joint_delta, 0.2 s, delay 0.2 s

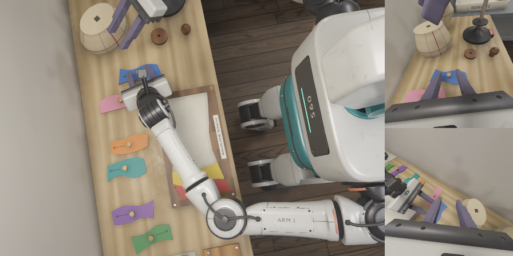R joints 41 55 -16 112 -111 83 5, 553 -292 205, 60 31 -74, 46 -89 0, 46. L joints 77 -3 -92 63 -91 39 -14, 530 -237 56, 18 -68 -71, -97 -25 0, 46. Torso joints 327. Base. Camera 409 109 1039, -2 -15 -99, -99 15 -1

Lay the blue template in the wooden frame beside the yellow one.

L472462498432509492461488 B500500500
